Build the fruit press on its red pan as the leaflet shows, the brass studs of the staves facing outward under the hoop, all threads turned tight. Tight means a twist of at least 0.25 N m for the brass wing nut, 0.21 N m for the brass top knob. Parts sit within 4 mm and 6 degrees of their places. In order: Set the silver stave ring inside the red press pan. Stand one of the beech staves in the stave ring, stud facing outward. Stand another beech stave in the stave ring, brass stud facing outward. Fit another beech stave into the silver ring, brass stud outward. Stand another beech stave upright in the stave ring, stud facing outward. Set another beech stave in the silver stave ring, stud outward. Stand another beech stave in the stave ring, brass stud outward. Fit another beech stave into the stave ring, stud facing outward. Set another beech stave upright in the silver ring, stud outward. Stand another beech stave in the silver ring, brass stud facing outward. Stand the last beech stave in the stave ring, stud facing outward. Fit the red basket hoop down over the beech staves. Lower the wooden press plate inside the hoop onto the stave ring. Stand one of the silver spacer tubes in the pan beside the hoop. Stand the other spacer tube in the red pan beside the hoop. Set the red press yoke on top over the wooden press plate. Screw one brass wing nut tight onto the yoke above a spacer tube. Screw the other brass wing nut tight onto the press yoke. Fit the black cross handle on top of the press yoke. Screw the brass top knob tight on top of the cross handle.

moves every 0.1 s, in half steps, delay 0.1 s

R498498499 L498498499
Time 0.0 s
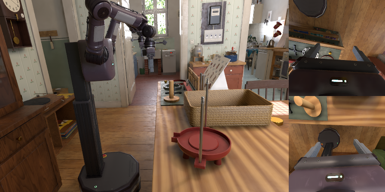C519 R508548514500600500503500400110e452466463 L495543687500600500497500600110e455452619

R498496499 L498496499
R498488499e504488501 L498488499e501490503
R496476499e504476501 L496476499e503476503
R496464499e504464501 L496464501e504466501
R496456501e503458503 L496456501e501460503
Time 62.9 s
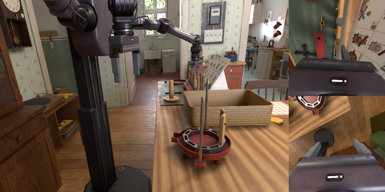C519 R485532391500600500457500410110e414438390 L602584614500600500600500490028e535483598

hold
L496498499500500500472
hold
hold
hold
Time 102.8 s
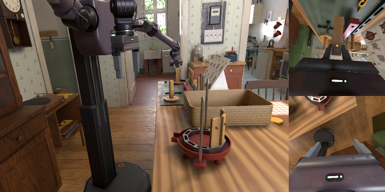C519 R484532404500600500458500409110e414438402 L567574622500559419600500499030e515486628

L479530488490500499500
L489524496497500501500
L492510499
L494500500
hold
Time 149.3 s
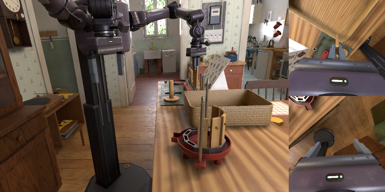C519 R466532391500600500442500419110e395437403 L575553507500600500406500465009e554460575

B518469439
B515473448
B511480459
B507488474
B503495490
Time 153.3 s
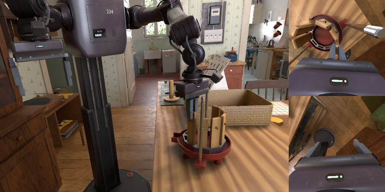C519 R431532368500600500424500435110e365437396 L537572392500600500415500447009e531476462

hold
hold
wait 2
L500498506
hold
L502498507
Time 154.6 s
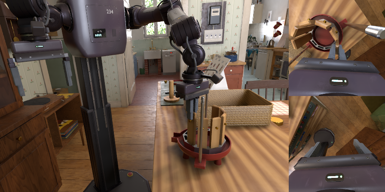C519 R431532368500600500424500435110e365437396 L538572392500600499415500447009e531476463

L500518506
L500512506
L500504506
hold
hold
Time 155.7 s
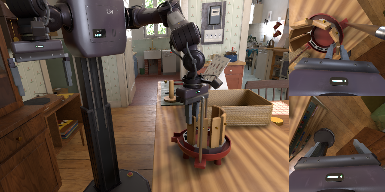C519 R431532368500600500424500435110e366437396 L538576392500600499415500447028e530478462

hold
L498488506
L500472506
L502460511500498500500
L504456525502496501500
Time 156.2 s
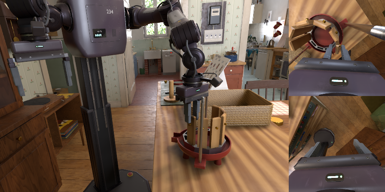C519 R431532368500600500424500435110e365437396 L538573392500600499415500447028e531477463

L511454546500488500500
L520452575500480500500
L528456601500474500500e571466582
L533464618500470500500e569470599
L535480623500466500500e557468603
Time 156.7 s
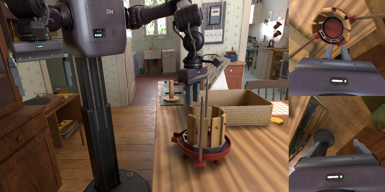C519 R431532368500600500424500435110e365437396 L542561407501600500424500435028e547467478

L539500624501462503500e546482603
L539522622501458503500
L544538615502452501500
L550544605502450501500
L553542591500452500500
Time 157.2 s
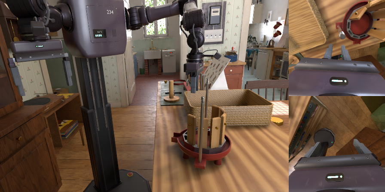C519 R431532368500600500424500435110e365438396 L554563440500600500454500411028e560466508

L547534572500462500500
L534524548502478501500
L519512524
L507504509500498500500
L499500502
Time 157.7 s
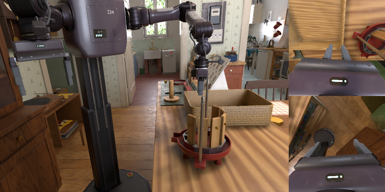C519 R431532369500600500424500435110e365438396 L565572456500600500482500402028e562471523

hold
hold
hold
hold
L498498499
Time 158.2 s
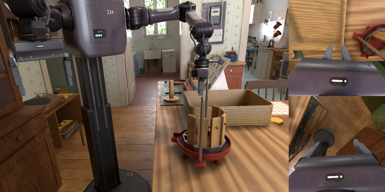C519 R431532368500600500424500435110e365438396 L565572456500600500482500402028e562471524

hold
hold
L497500501
hold
B500501501
B496506508
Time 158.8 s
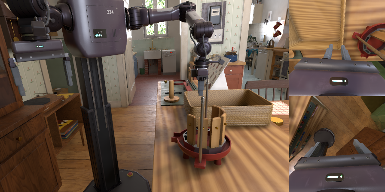C519 R431532368500600500424500435110e365438396 L565572456500600500482500402028e562471523

B489515522
B481525539
L505498517498500499500 B474534552
B469540561
B467544567
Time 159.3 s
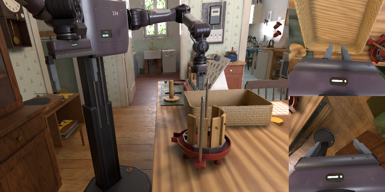C519 R451532384500600500434500425110e379437402 L572572488500600501495501400028e561471550

B466544568
B467542565
B471537557
B477530547
B484521533
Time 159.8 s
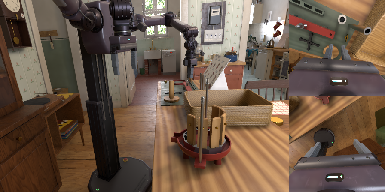C519 R483532422500600499454499411110e410438421 L575572553500600500519500402028e549471609

B492511518
hold
hold
hold
hold
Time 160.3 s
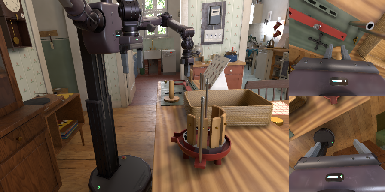C519 R488533427500600500458500409110e417438427 L574572562500600500524500403028e544471623

hold
hold
hold
hold
hold
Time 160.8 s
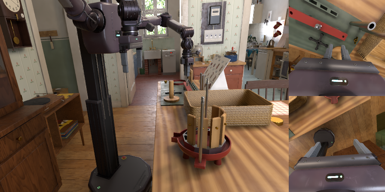C519 R487532429500600500458500409110e416438427 L574572564500600500524500403028e543471624

hold
L503498516500492500500
L509496539500482500500
L519496566500466500500
L528498588500452500500
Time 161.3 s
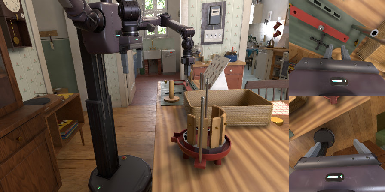C519 R488532428500600500458500409110e416438427 L576571569500600500533500406028e542471626

L535498606500438500500
L538498613500428500500
L536498608500424500500
L532498601501424498500e477502528
L533498603501438498500e482496521
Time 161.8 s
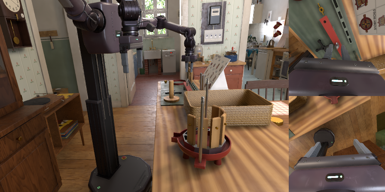C519 R488532429500600500458500409110e417438427 L586571597500600500584500445028e534474640

L535500612500454500500e486502514
L536502619502466501500
L536500619502476501500
L536502619500480500500
L535504616501482498500
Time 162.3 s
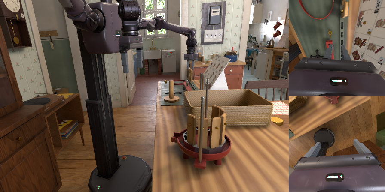C519 R488532429500600500458500409110e417438427 L598572633499600500598501482028e530475644

L530504600501484498500
L523506578503488499500
L514512550503492499500
L506514525
L499508508
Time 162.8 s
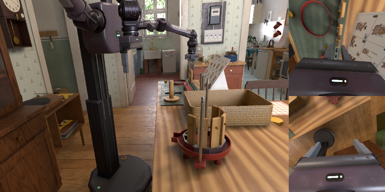C519 R488532429500600500458500409110e417438427 L604575651499600500600501492028e535478638

hold
hold
hold
hold
hold
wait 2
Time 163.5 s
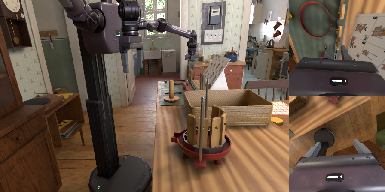C519 R488532429500600500458500409110e417438427 L605576652500600500600500492028e536479637

L494498498
hold
hold
hold
L501512496
L506530496
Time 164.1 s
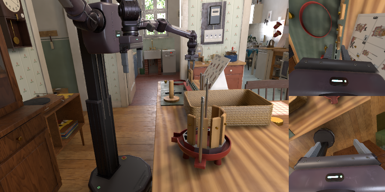C519 R488532429500600500458500409110e417438427 L605576652500600500600500492028e535479637

L505538498
L501534498
L498518499
hold
L494496500
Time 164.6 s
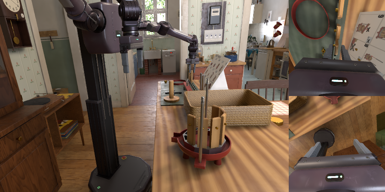C519 R488532429500600500458500409110e417438427 L606584651500600500600500492028e539485631

hold
hold
L496498499500500500472
hold
L496498499
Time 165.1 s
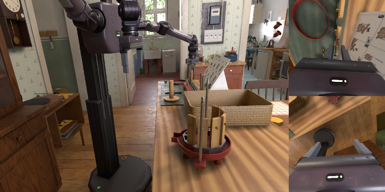C519 R488532429500600500458500409110e417438427 L606584651500600500600500492028e539485631

hold
hold
hold
L496494499
L496480499
L496464494
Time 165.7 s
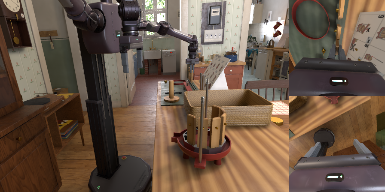C519 R488532429500600500458500409110e417438427 L606584651500600500600500492009e539485631

L492460476
L488462455500502500500e486466521
L484462426500506500500
L479460399500508500500
L478458384500508500500
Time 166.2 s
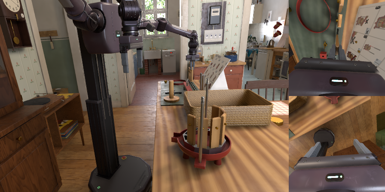C519 R488532429500600500458500409110e417438427 L604575642500600500599500490009e535477638

L478458377500508500500
L477458373499510502500
L476460375499514502500e520480473
L476458377498524499500
L471458377498532499500e523474464
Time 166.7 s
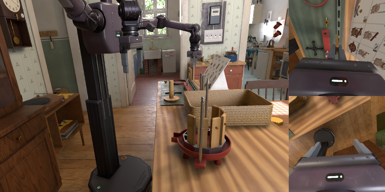C519 R488532429500600500458500409110e417438427 L599564608500600501598500480009e535472638

L459462382499536502500e525470458
L446464390499536502500e520466462
L433470406500530500500e512470472
L429478426500522500500e506478483
L441486450499512502500
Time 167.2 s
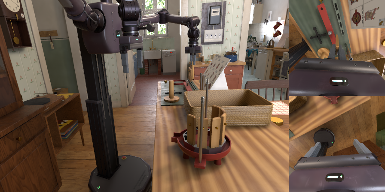C519 R488532428500600500458500409110e417438427 L586554577500600501587500450009e539464630

L461490471
L481496489
L494500498498500499500
hold
hold
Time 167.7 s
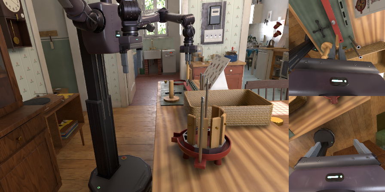C519 R488532428500600500458500409110e417438427 L577552569500600500584500446009e539463629

hold
hold
L499498502
L501500504
L499500504
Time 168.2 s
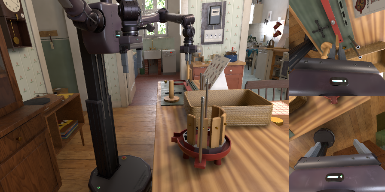C519 R488532428500600500458500409110e416438427 L577552569500600500584500446009e539463629

hold
hold
B500500499
B502496492
B507490477
B512483461
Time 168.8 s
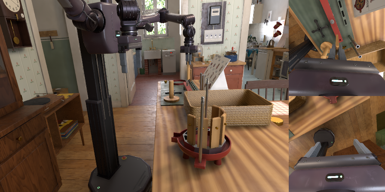C519 R486532427500600499456499410110e415438426 L578552567500600500583500444009e540463628

B515477448
B517472439
B519469434
B520468433
B518470436
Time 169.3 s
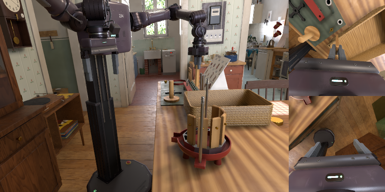C519 R459533400500600500437500422110e392438417 L580552516500600500569500427009e555463589

B516474442
B513480453
B509486466
B505492482
hold
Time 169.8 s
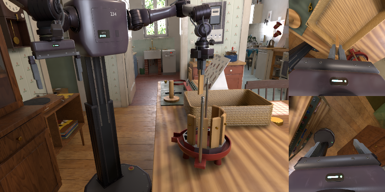C519 R432533385500600500424500435110e367438414 L572552476500600500554500416009e562463550

hold
hold
hold
hold
hold
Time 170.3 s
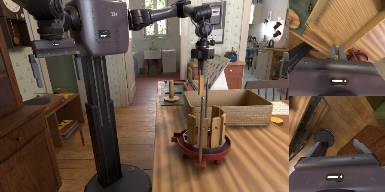C519 R433532386500600500424500435110e367438413 L572552477500600500554500416009e562463548

hold
hold
hold
hold
L491498488500502500500
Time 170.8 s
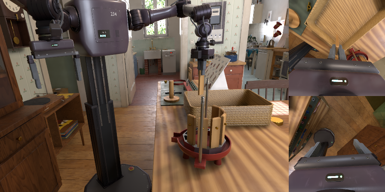C519 R432532385500600500424500435110e367438413 L572552477500600500554500416009e562463547

L484496469500506500500e500486458
L471494443500512500500e497476435
L462492423500518500500e495480420
L455494406500524500500e490490403
L450502395498524499500e481492391
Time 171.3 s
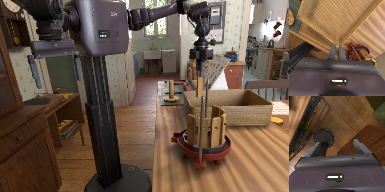C519 R432532385500600500424500435110e367438413 L565551462500600500545500410009e561459535

L451514392498520499500e473504384
L458526392500516500500e464520381
L463538394500512500500e455532382
L467542397498510499500e446536390
L473540410498510499500
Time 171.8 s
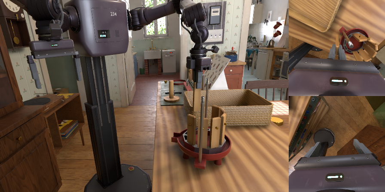C519 R432532385500600500424500435110e367438413 L552559428500600501528501404009e550463498

L479536429498508499500
L488532457
L495526483
L501514498498500499500
hold
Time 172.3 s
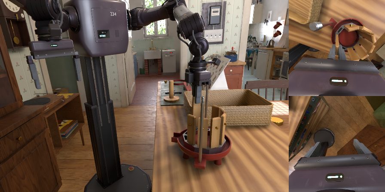C519 R432532385500600500424500435110e367438413 L549567417500600500525500403009e541470487

hold
hold
L494508504
L490514505
L494514506
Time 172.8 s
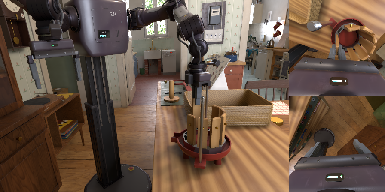C519 R432532385500600500424500435110e367438413 L548569417500600500524500403009e541471487

L498510506
L501508504
L501508504
hold
hold
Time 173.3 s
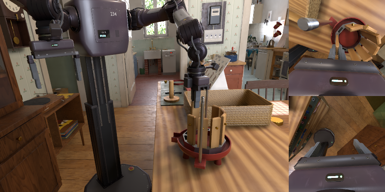C519 R432532385500600500424500435110e367438413 L548572417500600500524500403009e541473486

hold
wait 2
L500498506
hold
hold
L501508504
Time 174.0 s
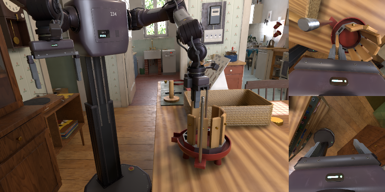C519 R432532385500600500424500435110e367438413 L548572417500600500524500403009e541473487

L501516504
L501518504
L501514504
L501508504
hold
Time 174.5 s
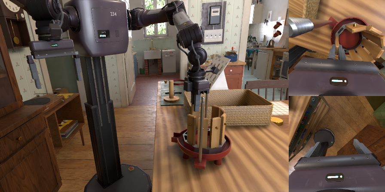C519 R432532385500600500424500435110e367438413 L548576417500600500525500403009e540475486

L500504506
hold
L501504504500500500519
hold
hold
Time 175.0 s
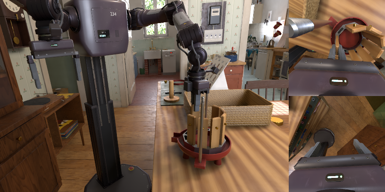C519 R432532385500600500424500435110e367438413 L548576417500600500525500403009e540475486

hold
hold
hold
L498494506
L498480506
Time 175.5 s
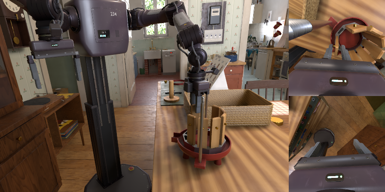C519 R432532385500600500424500435110e367438413 L548576417500600500524500403028e540476486

L500462506
L503450516503498499500
L505444534503496499500
L511440565504490499500
L521446597507486498500
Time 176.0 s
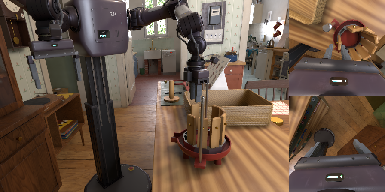C519 R432532385500600500424500435110e367438413 L549564422501600501527501404028e544469490

L536472615508484496500
L546502620508482496500
L551532601507484498500
L553552572505490498500
L542550543503494499500e508520513
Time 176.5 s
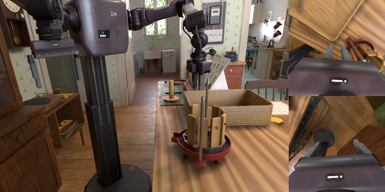C519 R432532386500600500424500435110e367438413 L562566451504600508542506409028e558467513

L526534522
L511516510
hold
hold
hold
